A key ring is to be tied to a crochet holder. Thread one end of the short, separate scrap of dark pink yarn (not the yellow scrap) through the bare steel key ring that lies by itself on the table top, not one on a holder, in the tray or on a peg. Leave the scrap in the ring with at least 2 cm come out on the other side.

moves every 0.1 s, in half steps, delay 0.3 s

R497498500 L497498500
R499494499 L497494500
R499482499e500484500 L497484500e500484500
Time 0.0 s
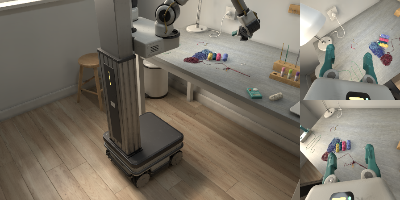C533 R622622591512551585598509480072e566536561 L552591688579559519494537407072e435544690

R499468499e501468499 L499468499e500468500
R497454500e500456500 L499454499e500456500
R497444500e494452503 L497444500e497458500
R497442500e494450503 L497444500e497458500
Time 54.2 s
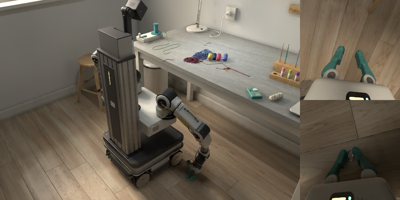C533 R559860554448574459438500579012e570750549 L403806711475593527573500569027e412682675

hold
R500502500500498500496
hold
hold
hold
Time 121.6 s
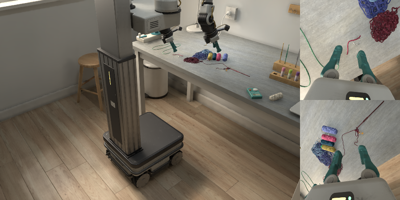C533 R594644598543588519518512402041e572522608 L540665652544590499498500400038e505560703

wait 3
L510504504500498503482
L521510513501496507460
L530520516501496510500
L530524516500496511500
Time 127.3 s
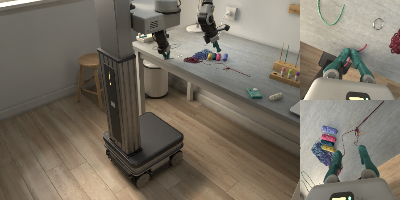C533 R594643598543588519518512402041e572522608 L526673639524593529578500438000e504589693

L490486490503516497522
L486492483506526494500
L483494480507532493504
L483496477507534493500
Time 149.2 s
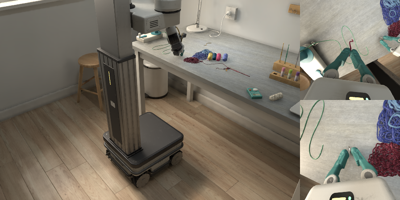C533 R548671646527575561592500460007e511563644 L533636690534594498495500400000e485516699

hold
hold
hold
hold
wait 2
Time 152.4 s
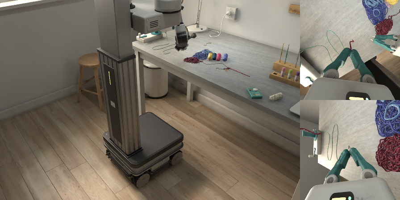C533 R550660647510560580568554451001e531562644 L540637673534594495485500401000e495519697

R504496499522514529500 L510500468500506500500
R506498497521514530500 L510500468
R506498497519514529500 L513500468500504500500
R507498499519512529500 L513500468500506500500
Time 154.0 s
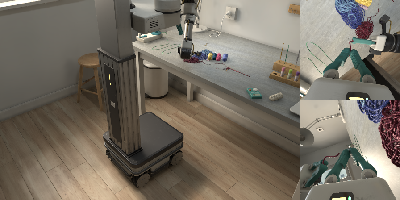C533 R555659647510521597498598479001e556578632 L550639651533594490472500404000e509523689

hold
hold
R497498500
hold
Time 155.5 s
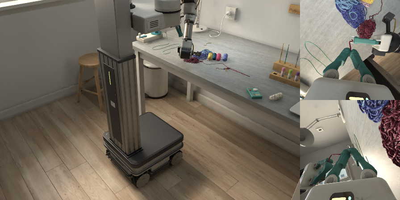C533 R555659647511521597498598479001e556578632 L549643652533594490472499404000e510528692

L504520496
L503520492
L502522490
L500522492
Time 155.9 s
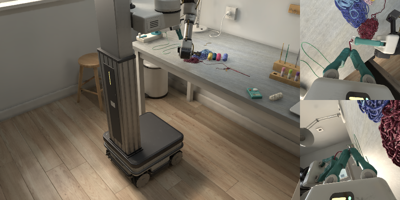C533 R555659647511521597498598479001e556578632 L549648652533594490472499404000e511533693

L497522494
L497518497
L499514499
hold
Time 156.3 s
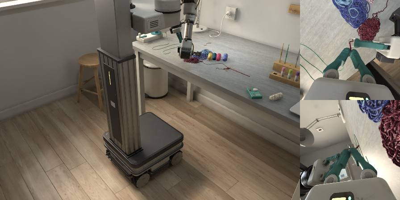C533 R555659647511521597498598479001e556578632 L550653650533594490472499404000e514538694

hold
L499498499
hold
hold
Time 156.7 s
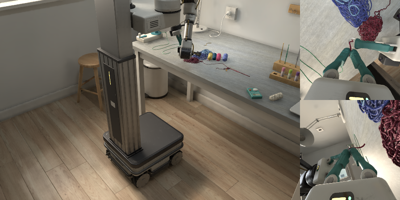C533 R555659647511521597498598479001e556578632 L550656650533594490472499404000e514542694

R497506500493500501500 L499506499
R496516501484500501500 L496516499
R491522503477500503500 L492522500
R487522504475500503500 L484524504
R480520505475500503500e497472511 L479522507
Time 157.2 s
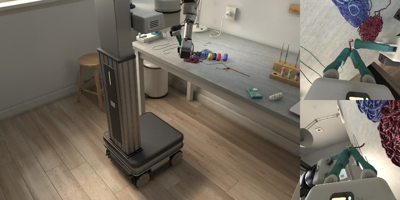C533 R555660647510524597497597476001e556578632 L550657650533594490472500404000e514542694

R474516505477500503500 L474520508
R473516507480500503500 L472520508
R476518507479500504500 L472522508
R480522505475500503500 L474528508
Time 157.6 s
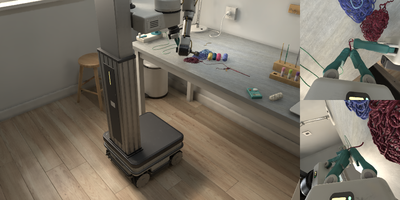C533 R552664648510539591496592461001e555574634 L547662651533594490472499404000e513548696

R484524504473500504500 L479532507
R489520503477500503500 L486526505
R493514501484500501500 L491518503
R497506500492500500500
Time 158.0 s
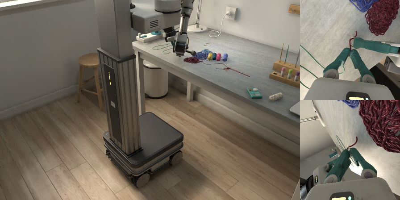C533 R547669649509554584494584447001e553570636 L542667653533594490472499404000e510553700

L497502500
hold
hold
hold
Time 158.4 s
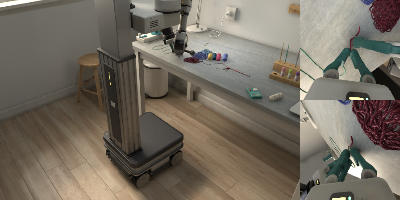C533 R546671650509562578493579439001e551567638 L540670653533594490472499404000e509558701

hold
hold
L501498499
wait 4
L499502496
L499506496
L499508496
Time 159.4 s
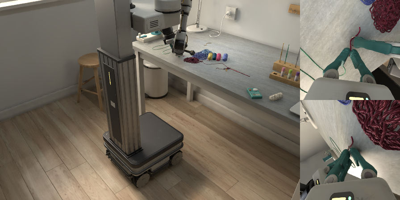C533 R546671650509562578493579439001e551567638 L541670654533594490472499404000e509557701

L499508496
L497508494
L499506496
L499502496
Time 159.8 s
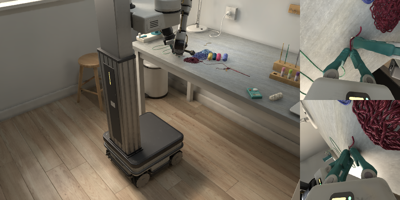C533 R546671650509562578493579439001e551567638 L541672653533594490472499404000e509559701

L500500497500500500516
hold
hold
L499498499
hold
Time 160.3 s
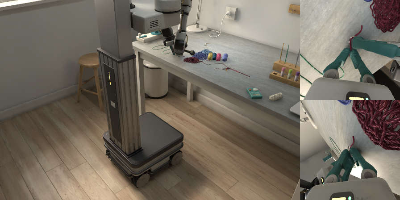C533 R546671650509562578493579439001e551567638 L541673652533594490472499404000e509560700

hold
hold
hold
hold
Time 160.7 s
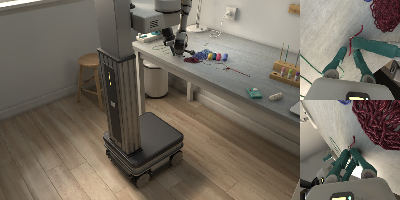C533 R546671650509562578493579439001e551567638 L541673652533594490472499404016e509560700

hold
L499498499
L497492500
L496484501
L493476501
L490468504500500500509
L487458510
L486448514500500500519e491440503
L483440517e486430503
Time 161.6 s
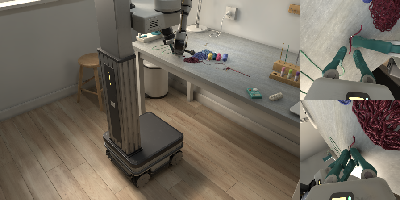C533 R546671650509562578493579439001e551567638 L540670653533594490472499404016e508558701

L483440517500500500523e479432504
L486452514e479446504
L490466510e486462500
Le493484499
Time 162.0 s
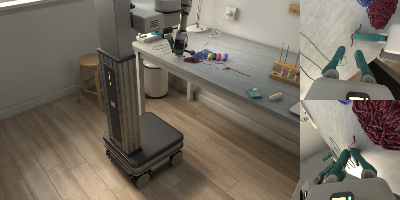C533 R546671650509561578493579439001e551567638 L537660656533594490472499404034e506547702

L499494501
hold
R499498499 L499498499
hold
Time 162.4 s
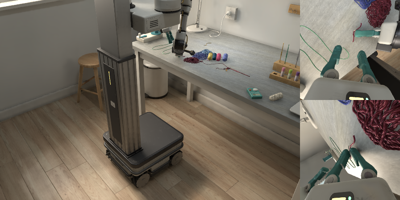C533 R546671650509562578493579439001e551567638 L535653658533594490472499404040e502539703

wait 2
L490488513500500500503
L481476529500498497505
L470466546500496494500
R499498499497500500500 L464460558499496493504
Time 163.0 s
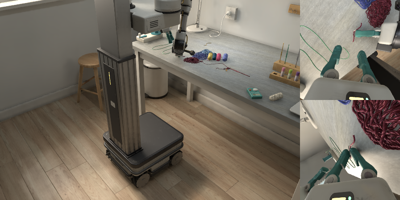C533 R546671650509562578493579439001e551567638 L535653658533594490472499404040e502539703

R500498500493500501500 L460458562499496493500
R500498500486500503500 L464462558500496494500
R500498500479500501500 L471470545499496496500
R500496500475500503500 L481478529
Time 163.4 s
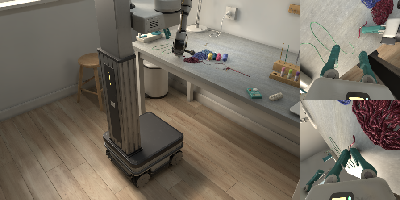C533 R546671650509562578493579438001e551567638 L530647667536593490474500403049e491531706

R499496501470500504500 L490488515
R500496500470500504500 L497496506501500499500
R501496501470500504500
R501498501470500504500 L500498497
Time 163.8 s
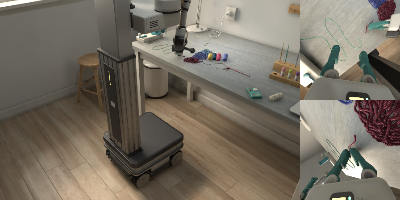C533 R546671650508571570492570429001e550560639 L524641676539592490477499403049e477524707

R499498501470500504500
R499498501472500503500
R500498503477500503500
R501498501483500503500
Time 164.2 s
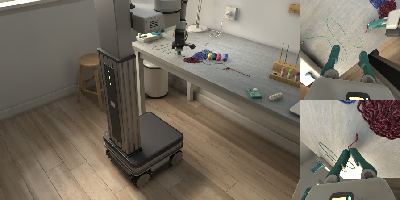C533 R546671651506585553490553416001e547551640 L523640677540591490477500403049e476524707

R500498500490500501500
hold
hold
hold
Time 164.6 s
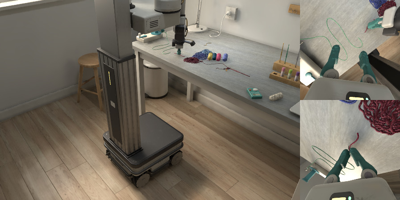C533 R546670651504592539490539408001e545545640 L523640677540591491477500403049e476524706

hold
hold
R500500497
R500502497
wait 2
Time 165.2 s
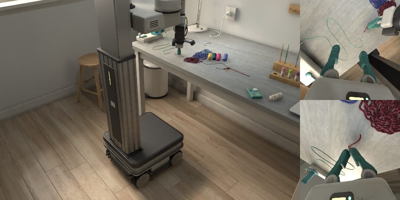C533 R546670651504593537490537408001e545544640 L523640677540591491477500403049e476524706

R500498497
hold
hold
hold
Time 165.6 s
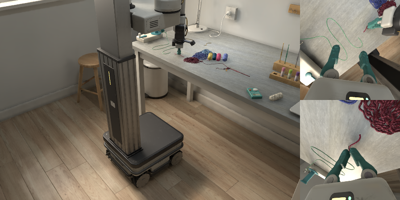C533 R546670651504593537490537408001e545545640 L523640677540591491477500403049e476524707

R499500499500500500510
R500500500500500500507
hold
hold
R500500497
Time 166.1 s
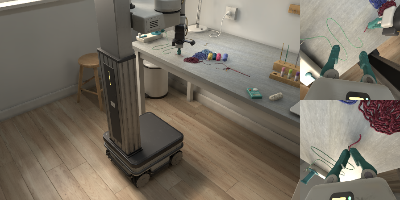C533 R546670651504593537490537408001e545544640 L523640677540591491477500403049e476524706

hold
hold
hold
hold
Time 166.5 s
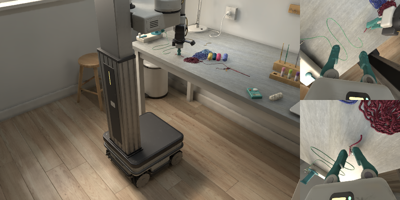C533 R547671651504593537490537408013e545545640 L523640677540591491477500403049e476524706

hold
R500498497
R499496496
R499496493
R499496490
R499496487
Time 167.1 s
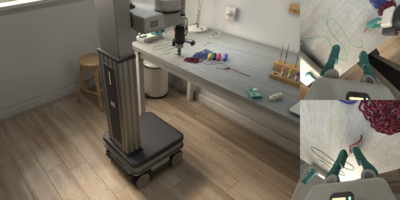C533 R547671651504593537490537408013e545545640 L523640677540591491477500403049e476524706

R499496487
R497494486
R499494484
R497488483501500499506
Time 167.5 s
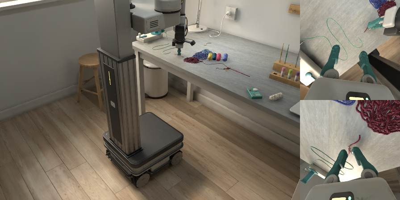C533 R546670650504593537490537408013e545544640 L523640677540591491477500403049e476524706

R499476482
R502464479501498499513
R512456475501490493500
R524452471502484487517
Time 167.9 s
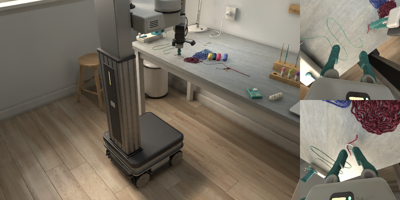C533 R546669647504593537490537408013e545543640 L523640677540591491477500403049e476524706

R537448466504476482500
R544448462506472477506
R544450462506472477500
R539456468506474480500
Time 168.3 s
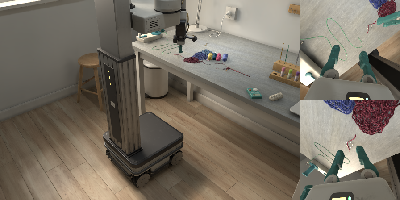C533 R548660642506592538497538408032e544536638 L523640677540591491477500403049e476524707

R529468478503480486500
R519480485502488490500
R509490492
R504496496501498499503
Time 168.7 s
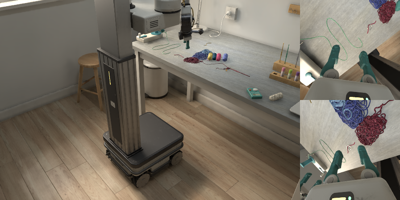C533 R557651635512589543520541411038e543530636 L523640677540591491477500403049e476524707

R500498497
hold
hold
hold
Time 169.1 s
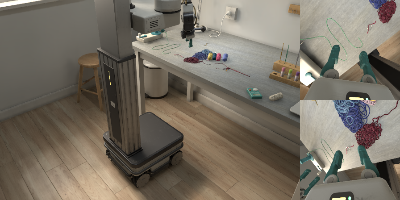C533 R559648634513589545526540412038e543528636 L523640677540591491477500403049e476524706

hold
hold
hold
hold
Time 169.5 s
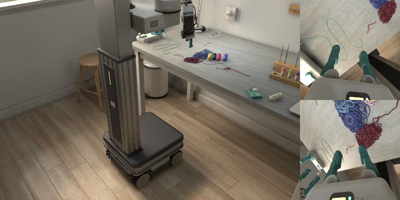C533 R559648634513588545526541413041e543529636 L523640677540591491477500403049e476524706

hold
hold
hold
hold
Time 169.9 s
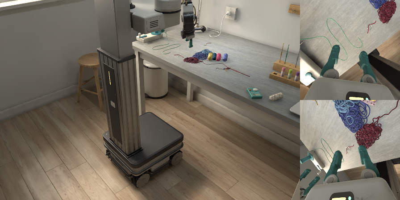C533 R559648634513588545526541412041e543529636 L523640677540591491477500403049e476524706

hold
hold
hold
hold
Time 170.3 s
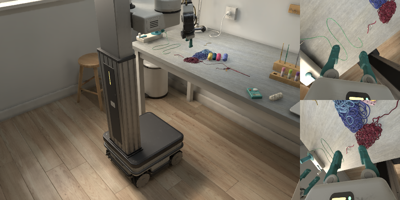C533 R559648634513588545526541412041e543529636 L523640677540591491477500403049e476524706

done
